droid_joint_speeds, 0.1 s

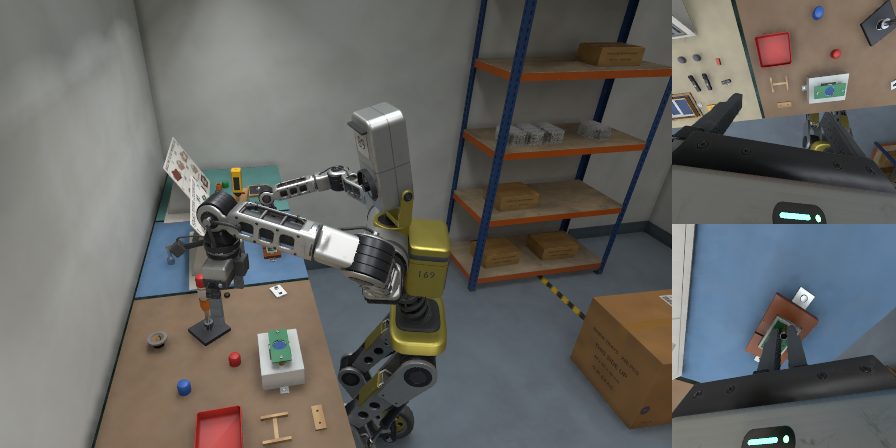R joints 85 53 -99 70 93 -78 41, 513 -382 36, -2 2 -100, -42 -91 -1, 10. L joints -4 135 14 85 134 -100 6, 364 415 397, 0 0 -100, 0 -100 0, 110. Torso joints 376. Base. Camera 56 1101 991, 11 -86 -49, -99 -14 2

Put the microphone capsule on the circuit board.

[0.01, 0.00, 0.01, 0.00, 0.00, -0.01, 0.00, 0.77, 0.00, 0.00, 0.00, 0.00, 0.00, 0.00, 0.00, 0.00, 0.000, 0.000, 0.000, 0.00]
